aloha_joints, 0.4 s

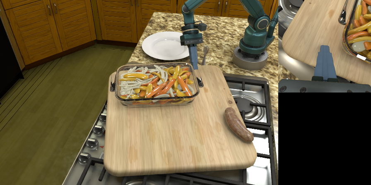R joints -50 32 93 43 63 55, 109 299 80, -46 39 -80, 50 85 13, 0. Camera -355 1139 770, 52 -56 -65, -76 -65 -5
[-0.868, 0.565, 1.616, 0.748, 1.092, 0.955, 0.00]

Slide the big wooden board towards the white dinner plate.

[-0.699, 0.574, 1.619, 0.676, 1.087, 0.910, 0.00]
